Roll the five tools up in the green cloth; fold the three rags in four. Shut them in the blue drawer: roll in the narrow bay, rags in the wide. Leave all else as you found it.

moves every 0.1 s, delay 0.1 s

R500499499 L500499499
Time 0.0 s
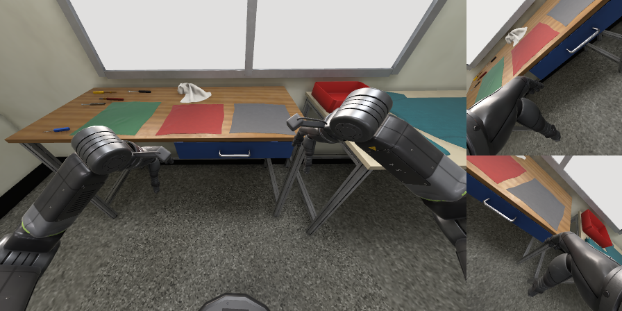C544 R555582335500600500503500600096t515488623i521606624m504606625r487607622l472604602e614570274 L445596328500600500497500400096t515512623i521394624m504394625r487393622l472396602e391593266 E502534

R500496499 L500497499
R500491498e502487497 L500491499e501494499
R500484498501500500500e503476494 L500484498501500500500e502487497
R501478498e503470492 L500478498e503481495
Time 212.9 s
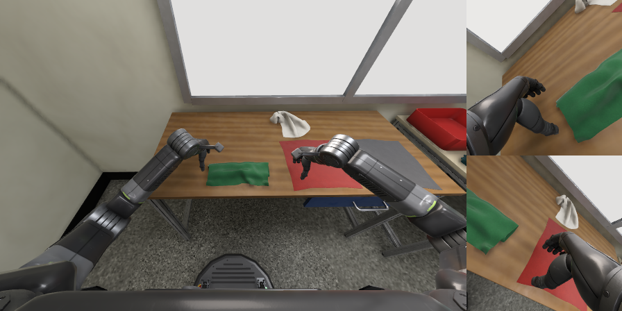C549 R569627341500600493499507600075t515502625i521592625m504592626r488593622l473590608e624588263 L472628354500600500492500400082t515502625i521405626m504405625r487404622l473403606e415609280 E500549

R476502509502500500500i500506500 L505505499t500500499i500499500m499500500l500501500
R475502510l500503499 L506505499499500501500i500499500
R475501510502500500500t500499500 L506505499m500499500
R475501509l499502499 L506505499
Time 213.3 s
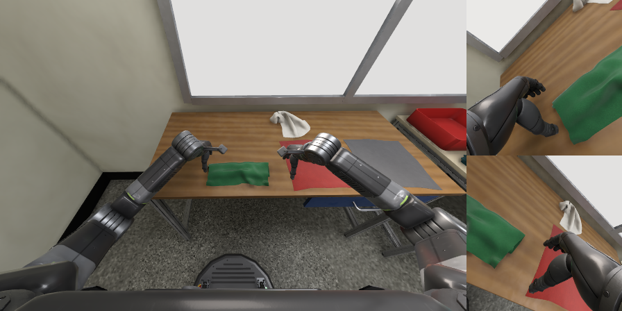C549 R559628345500600495499505600092t515493625i521598627m504601626r488601622l473599605e617593269 L474631354500600499492499400082t515502624i521404626m503405625r487404622l472404606e417609280 E500549

R475501509 L505505499
R475501509502500500500 L505505499
R475502509 L505505499500499500500
R475503509502500500500 L505506498
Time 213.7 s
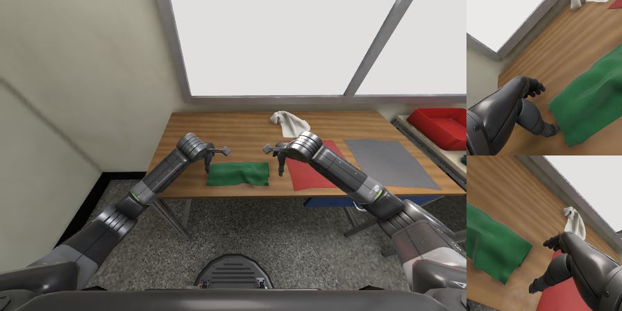C549 R549629350500600497499503600092t515492624i521598627m504601626r488602622l472598605e609597276 L477633354499600499493499400082t515502624i521404626m504404625r487404622l472404606e419610280 E500549

R477505509 L505506498
R478509508501500500500 L504507498
R482512507 L502506499
R490515503501500500500 L500506499
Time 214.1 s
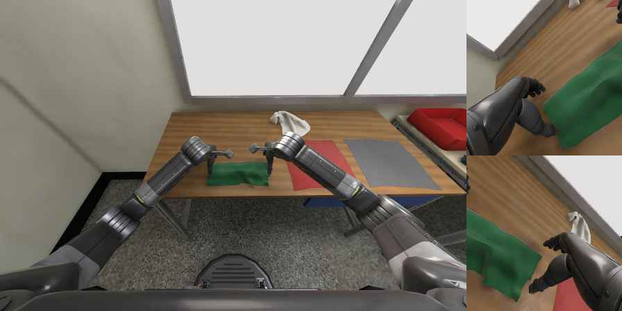C549 R539632354500600498499502600092t515492624i521598627m504601626r488602622l472598605e600600281 L479637354499600499493499400082t515502624i521404626m504404625r487404622l472404606e421611280 E500549

R497515500 L500504499
R500511499 L500503499
R500508499
hold
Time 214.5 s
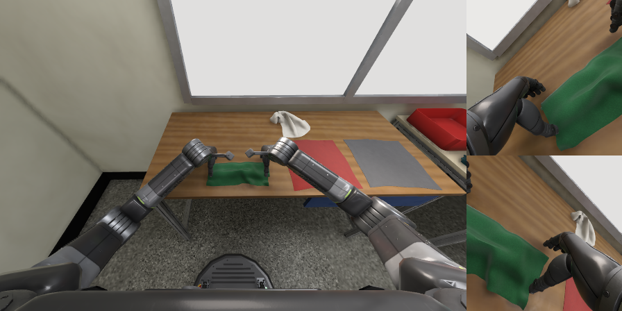C549 R538638355500600499499501600092t515492624i521598627m504601626r488602622l472599605e598603280 L479639354499600499493499400082t515502624i521404626m504404625r487404622l472404606e421612279 E500549

hold
hold
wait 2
R501498499e503497501
hold
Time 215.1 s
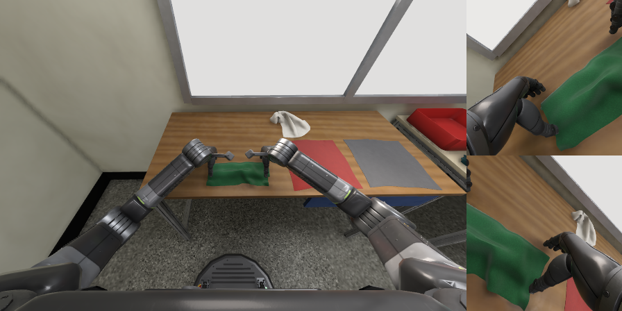C549 R538639355500600499499501600092t515492624i521598627m504601626r488602622l472599605e598603280 L479639354499600499493499400082t515502624i521404626m504404625r487404622l472404606e421612279 E500549

R501499500
Rl500502499
hold
L500500499
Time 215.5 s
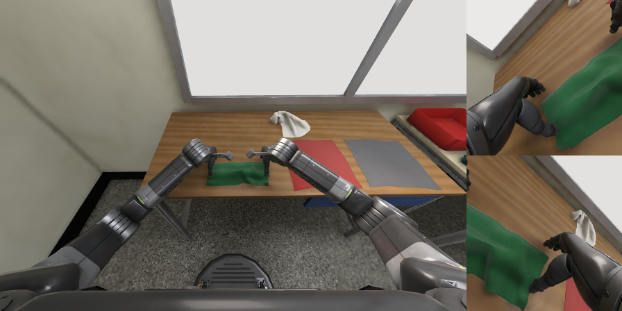C549 R538639355500600499499501600092t515492624i521598627m504601626r488602622l472600605e599602280 L479639354499600499493499400082t515502624i521404626m504404625r487404622l472404606e421612279 E500549

R499500499 L500501499
R499502498 L500503499
R499506498 L500506499
R500508499 L500508499
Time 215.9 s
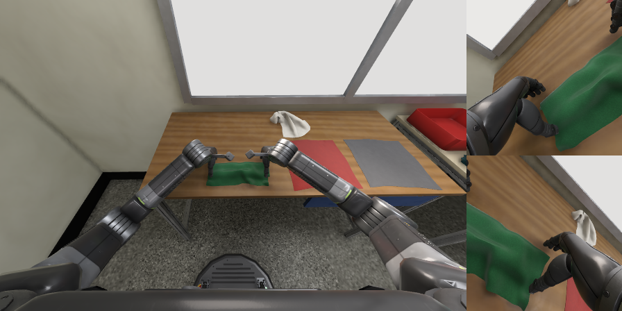C549 R538640355500600499499501600092t515492624i521598626m504601626r488602622l472601604e598603280 L479640354499600499493499400082t515502624i521404626m504404625r487404622l472404606e421612279 E500549

R499508499501501500500 L500509499500500499500
R499508499 L499509499
R499507498 L499507499
R500505499 L500504499
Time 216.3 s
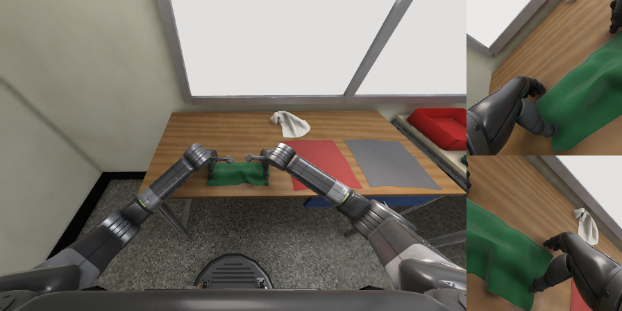C549 R538644354500600499500501600092t515492624i521599626m504601626r488602622l472601604e598604279 L479644354500600499493499400082t515502624i521404626m504404625r487404622l472404606e421614277 E500549

R500502499 L500502499
R500500499
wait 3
R500500499 L500500499
L500501499
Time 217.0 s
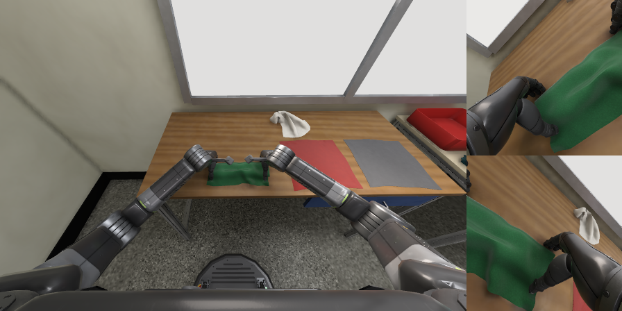C549 R538645354500600499500501600092t515492624i521599626m504601626r488602622l472601604e598605278 L479645354500600499493499400082t515502624i521404626m504404625r487404622l472404606e421614277 E500549

R500501499 L500501499
R499501499 L500501499
R499501499
R500501499m501500500
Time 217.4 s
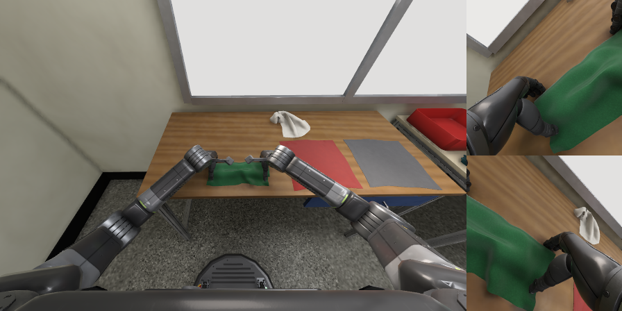C549 R538646355500600500500500600092t515492624i521599626m503601625r488602622l472601604e598605278 L479646354500600499493499400082t515502624i521404626m504405625r487404622l472404606e421614277 E500549

R500501499
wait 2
Rt500504500i500501499m500496500r500497500l500497502 Lt500493501i500504500m500505500r500504500l500513503
Rt500505500m500495500r500496500l500496502 Lr500505500l500514503
Ri500501499 Lt500493500i500504500m500505500r500505500l500512502
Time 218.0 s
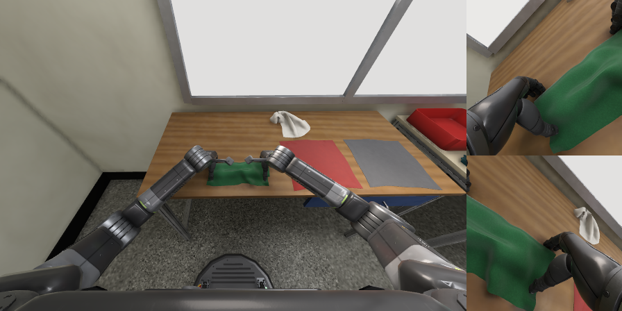C549 R538646355500600500500500600090t515494624i521597627m504600625r488600622l472599605e598605278 L479646354500600500493500400078t515499624i521407626m504406625r487406622l472411608e421614277 E500549

Rt500505500m500494500r500496500l500498501 Lt500496500i500504500m500505500r500505500l500507501
Rt500505500r500496500l500497501 Lt500496500i500504500m500505500r500505500l500506500
R500501499t500505500m500494500r500496500l500496502 Lt500495500i500504500m500505500r500505500l500505500
Rt500505500i500508498m500494500r500496500 Li500504500m500505501r500505500l500504500
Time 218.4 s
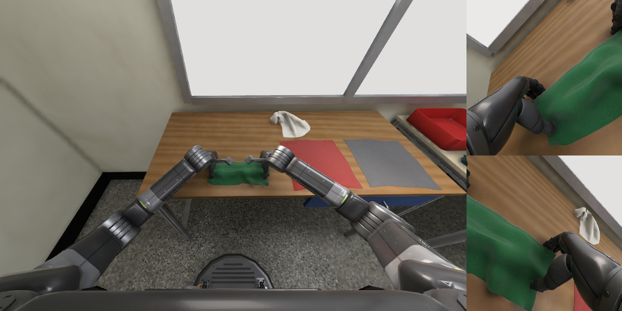C549 R538646355500600500500500600081t515500624i521596627m504595625r488595622l472595607e598605278 L479646354500600499493499400068t515494624i521412626m504410625r488413622l472422609e421614277 E500549

Rt500505500r500496500l500495502 Lt500496500i500504500m500505501r500505500l500505500
Rt500505500m500495500r500496500l500491501 Lt500495500i500505500m500505500r500505500l500505500
Rt500505500m500495500r500496500l500496501 Lt500495500i500505500m500505500r500505500l500505500
Rt500505500m500495501r500496500l500495500 Li500505500m500505500r500505500l500505500
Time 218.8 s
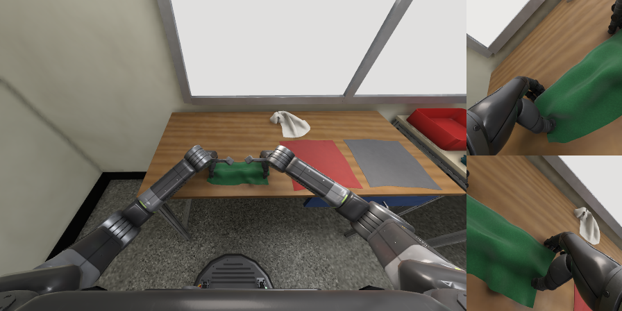C549 R538646355500600500500500600078t515503624i521603625m504591625r488591622l472588609e598605278 L479646354500600500493500400059t515489624i521416626m504414625r488418622l472427609e421614277 E500549

Rt500506500m500495501r500496500l500495500 L499501499t500496500i500505500m500505500r500505500l500505500
Rm500495500r500496500l500495500 Lt500495500i500505500m500505500r500505500l500505500
Rt500505500m500495500r500496500l500496500 Li500505500m500505500r500505500l500505500
R500502498t501505500m500495500r500495500l500496500 Lt500495500i500505500m500505500r500505500l500505500
